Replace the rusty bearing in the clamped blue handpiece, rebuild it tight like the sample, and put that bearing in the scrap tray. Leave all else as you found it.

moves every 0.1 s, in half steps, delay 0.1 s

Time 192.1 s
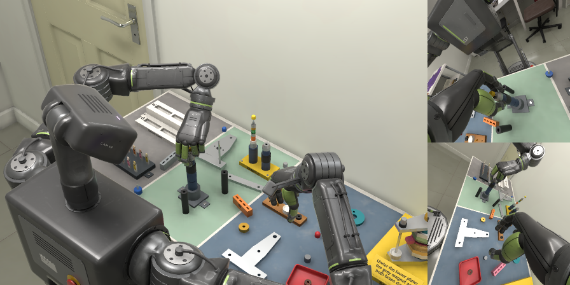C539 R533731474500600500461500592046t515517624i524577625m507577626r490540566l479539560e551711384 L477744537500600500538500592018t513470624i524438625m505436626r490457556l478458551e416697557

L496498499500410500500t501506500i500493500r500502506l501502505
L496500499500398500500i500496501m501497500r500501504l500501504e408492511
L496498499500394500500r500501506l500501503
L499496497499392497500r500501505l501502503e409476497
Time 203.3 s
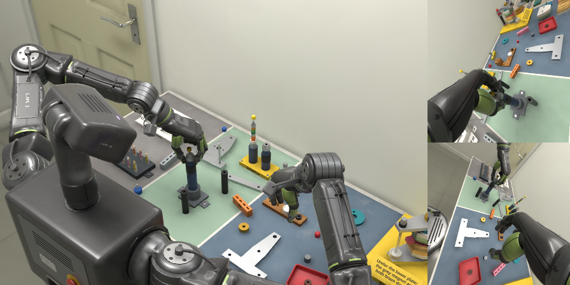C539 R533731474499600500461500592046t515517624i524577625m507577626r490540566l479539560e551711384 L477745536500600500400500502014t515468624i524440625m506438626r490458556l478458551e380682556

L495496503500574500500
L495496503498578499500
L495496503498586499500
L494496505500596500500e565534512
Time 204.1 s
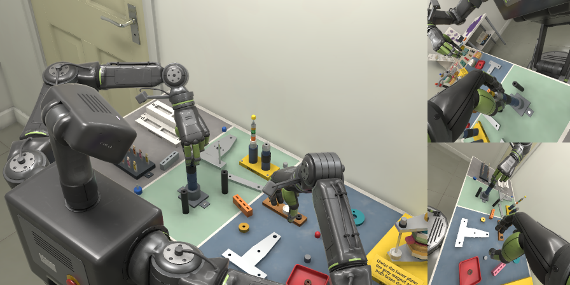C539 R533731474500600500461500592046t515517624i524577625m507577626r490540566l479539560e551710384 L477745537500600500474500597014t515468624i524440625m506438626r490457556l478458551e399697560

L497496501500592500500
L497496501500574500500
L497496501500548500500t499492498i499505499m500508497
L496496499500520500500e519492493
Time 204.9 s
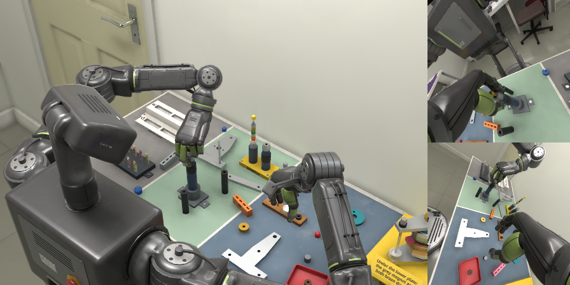C539 R533731474500600500461500592046t515517624i524577625m507577626r490540566l479539560e551711385 L477745537500600499549501587014t514469624i523441625m506439626r490457556l478458551e418697556

L497496501500494500500t500501500i500499500m500499500
L496496499500488500500t500503500i499498500m500498500
L496498499500480500500t500504500i499496500m500496500
L496498499500460500500t501509500i500489500m500491499r500502502l500501502
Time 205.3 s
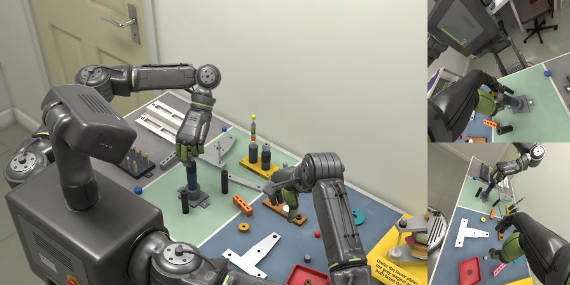C539 R533731474500600500461500592046t515517624i524577625m507577626r490540566l479539560e551711384 L477744537500600500543501590019t514472624i523439625m506436627r490457556l478458551e417698557

L496498499500438500500t501506500r500501504l501502503
L496498499500418500500m500495499r500502507l501502505e426494515
L496498499500402500500t501500500i500498500m500499500l500501503
L496498499500394500500m500501500r500501503e403486507
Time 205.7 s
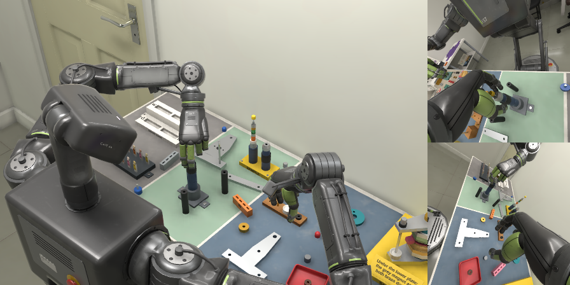C539 R533731474499600500461500592046t515517624i524577625m507577626r490540566l479539560e551711384 L477745537499600500484500599034t515478624i524429626m506428625r490459562l478461556e402697560

L497498497501392498500r500500502l500500502
L497498497501396498500r500500502
L499498496499402497500r500500502e431460487
L499496496498410499500r500500502l501500502
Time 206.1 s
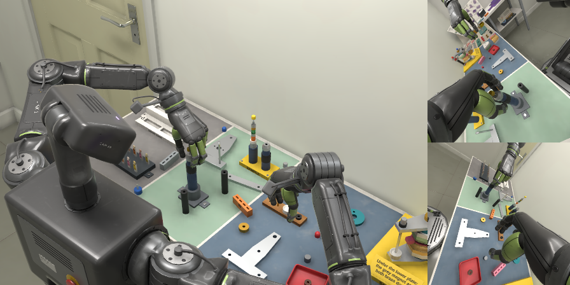C539 R533731474500600500461500592046t515517624i524577625m507577626r490540566l479539560e551711384 L476745537499600500425499566034t515478624i523429626m506429626r490459564l478461557e387694560

L499496496498420499500e471444480
L501498496498426499500
L501498498500430500500r500501501l500500501
L499498497500432500500e508466488
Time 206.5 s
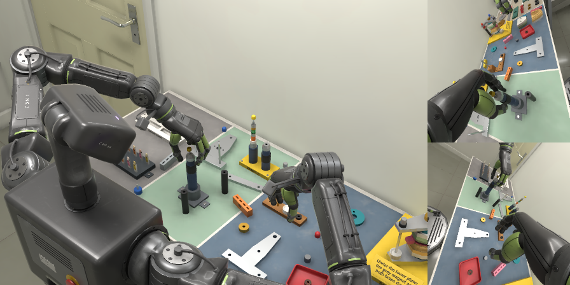C539 R533731474500600500461500592046t515517624i524577625m507577626r490540566l479539560e551711384 L477745536500600500401500513034t515478624i523429626m506429626r490459566l479461559e380682556

L499498497500432500500
L501498498498430499500
L500498500500422500500
L502496501500414500500
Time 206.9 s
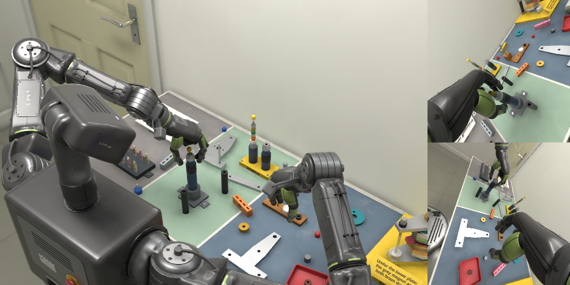C539 R533731474500600500461500592046t515517624i524577625m507577626r490540566l479539560e551711385 L477745536500600499407500463034t515478624i523429626m506429626r490460566l479461560e383676554

L503496499500406500500
L501498498499398502500e602464475
L500500500499392502500
L499498502499390502500e606476464
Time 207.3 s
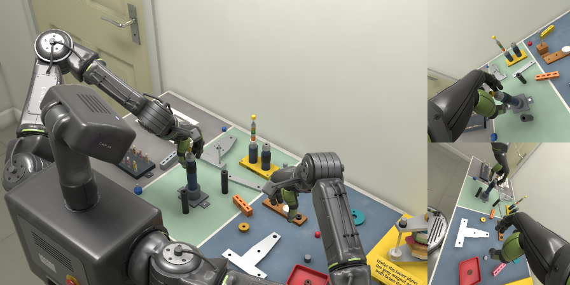C539 R533731474500600500461500592046t515517624i524577625m507577626r490540566l479539560e551711385 L477745537500600500454500411034t515478624i523429626m506429626r490460566l479461560e400669551

L497498501497390501500
L497498501499392502500t500498500i500502500m500502500
L497500501499398502500t500495500i500506500m500505500e574506473
L497500501499410502500t500495500m500505500
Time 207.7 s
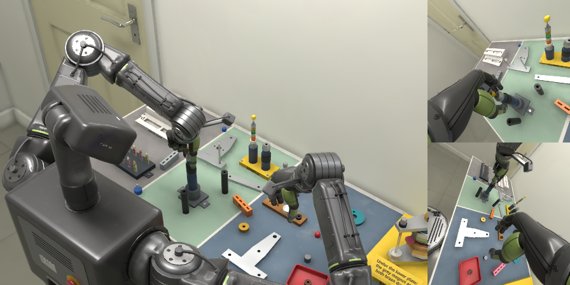C539 R533731474500600500461500592046t515517624i524577625m507577626r490540566l479539560e551711385 L478744537500600500532500405031t515477624i523430626m506430626r490460566l479461560e420667544

L497498501500430500500t500495500i500506500m500506500
L496498499500452500500t500495500i500506500m500506500
L496498499500470500500t500496500i500506500m500506500
L497498501500484500500t500498500i500506500m500506500
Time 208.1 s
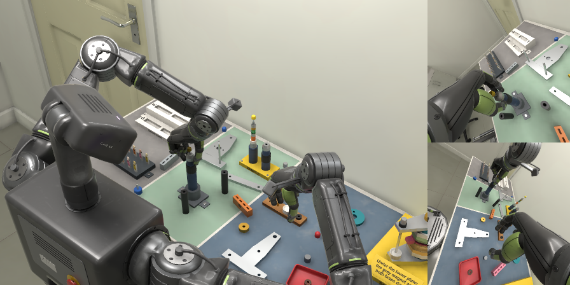C539 R533731474500600500461500592046t515517624i524577625m507577626r490540566l479539560e551711385 L478744537500600500573500432018t515471625i524438626m506437626r490460566l479461560e429669540

L498500499500500500500t500496499i500502499m500502499
L498500499498516499500t501490497i499504498m500504497r500499498l500500498
L498498499499538497500t502484495i499506497m500506496r500500497l501500497
L499498497501560498500t502484495i499507497m500508496r500500497
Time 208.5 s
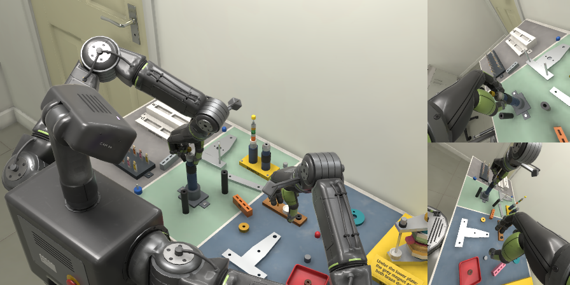C539 R533731474500600500461500592046t515517624i524577625m507577626r490540566l479539560e551711385 L478745537500600499569500427015t515469624i524439625m506438625r490460565l478461559e429669541

L497496497501578498500i499508498r500500497l501499497e462482509
L496496499501588498500t501486496r500500497
L499496497501594498500t499486496r500500497l500500498
L499496497501596498500r500500497l500500498e427500525
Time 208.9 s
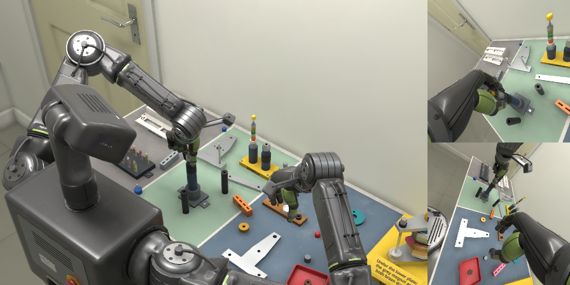C539 R533731474500600500461500592046t515517624i524577625m507577626r490540566l479539560e551710385 L477745537500600500516500401014t518468624i524439626m506439625r490460562l479460555e420666543

L499496497501596498500
L499494497501596498500t496487496i498509497m500506498r500499497l500499498
L501494496501596498500t493487495l500499498e406526527
L502494494501598498500
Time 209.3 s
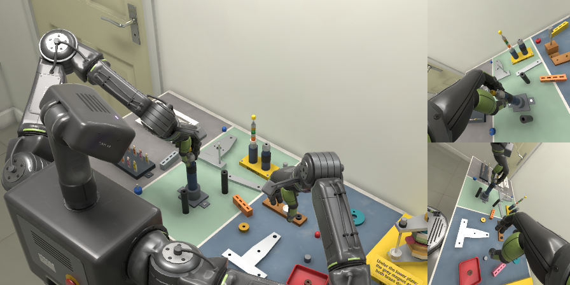C539 R533731475500600500461500592046t515517624i524577625m507577626r490540566l479539560e551711385 L477745537499600500441500419013t520467624i524437626m505442624r490459558l479459552e398670551

L500494494499594497500t492487495i498512496m501503499r500499498l500499498
L500494494499588497500e429534511
L500494492499584497500
L501494490499578497500t499489496i498514495m501500499r499498499
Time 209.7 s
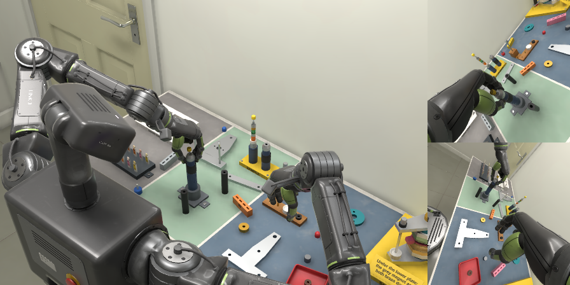C539 R533731475500600500461500592046t515517624i524577625m507577626r490540566l479539560e551711384 L476745538499600501406500465011t514466623i523436626m506444624r490458556l478458551e385676554

L502494488498572499500
L500494487498568499500t502491497i499513496m500498500e489548515
L498494487496564499500
L497494484496550501500t500489497i500513496m500497501
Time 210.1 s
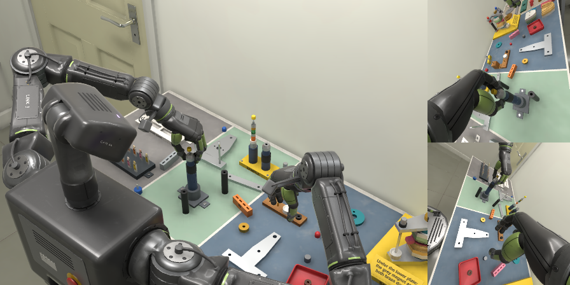C539 R533731475500600500461500592046t515517624i524577625m507577626r490540566l479539560e551710384 L477745539501600501401500516010t514465623i522435626m506445623r490457556l478458550e379684557

L495494482497526501500t501490497
Lt503489497i498516495m500501500
L495496488t504489497
Lm501502499
L497496497500500500500
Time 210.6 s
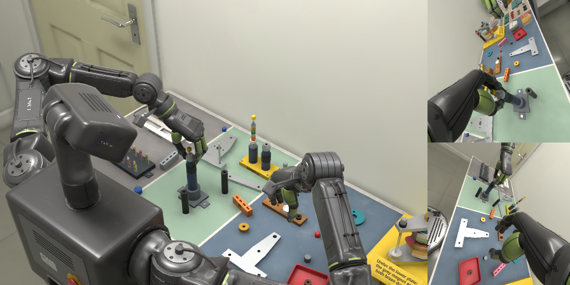C539 R533731475500600500461500592046t515517624i524577625m507577626r490540566l479539560e551710384 L477745538501600501405501532011t512466623i524436626m505443624r490457556l478458550e379688558

hold
Lt504489497i498514496m500501500
hold
L498498499500500500500t504489497i498515495
hold
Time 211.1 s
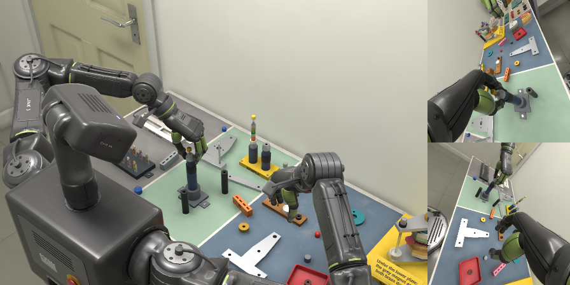C539 R533731474500600500461500592046t515517624i524577625m507577626r490540566l479539560e551710384 L477745538502600502406501533011t513466623i524436626m506443625r490457556l478458550e379688558

hold
hold
L498498499500500500500
Lt504488496
hold
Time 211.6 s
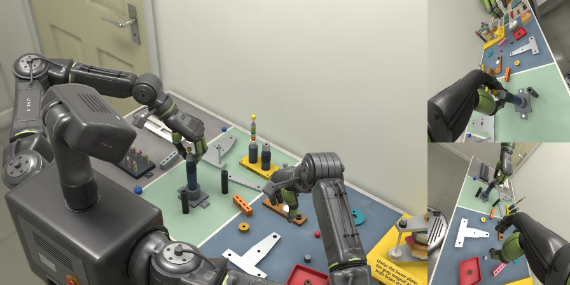C539 R533731474500600500461500592046t515517624i524577625m507577626r490540566l479539560e551711384 L478745538503600503406501533011t514466624i524437626m506444624r490457556l478458550e379689558

hold
L495496494495496503500t504490497i498512496
L493494487492490504500t501496499i499505499
L493494487494482505500t500501500i500499500m500499500
L495496490497474501500t501503500i500497500m500497500
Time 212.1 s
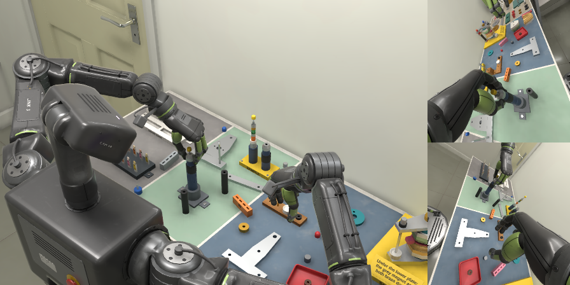C539 R533732475499600500461500592046t515517624i524577625m507577626r490540566l479539560e551711384 L477745538501600501405501530011t513466624i524436626m506443625r490457556l478458550e379688558

L497496489497456501500t502505500i500495500m500496500
L499496491497438501500t502511500i499492499m500487500r500501502l500501501
L500496494500428500500t501508500i499495499m501486499r500502506l501502505e516474495
L501498496500422500500m501488499r500502504l500502504
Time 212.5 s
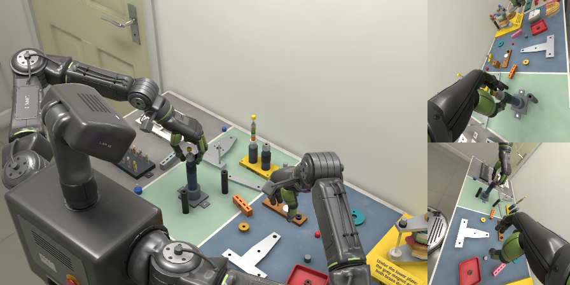C539 R533731474500600500461500592046t515517624i524577625m507577626r490540566l479539560e551711384 L477745537500600499400500499024t514472624i524431626m506436625r490457556l478458551e380683557

L502500501500420500500t500501501m500497501r500503504l501501506
L501498503500416500500i500501500m500502501r500501505
L502496501500414500500l501501504
L501498498499414502500r500499503l500500502e584468485
